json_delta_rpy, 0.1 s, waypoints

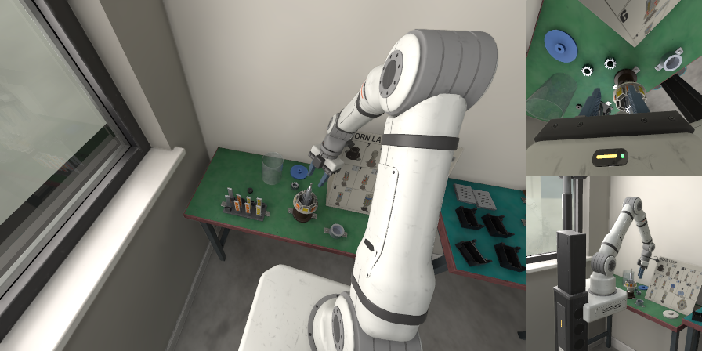R 509 131 900, -17 14 -98, -64 -77 1, 50. Base. Camera -5 172 1547, 58 18 -80, 30 -95 0

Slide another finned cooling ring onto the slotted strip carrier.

{"arm": {"position": {"x": 6.7, "y": 4.8, "z": -77.9}, "rotation": {"roll": -1.6, "pitch": -2.0, "yaw": 2.9}}, "base": {"forward": 0.1, "left": 0.0, "turn_left": 0.0}}
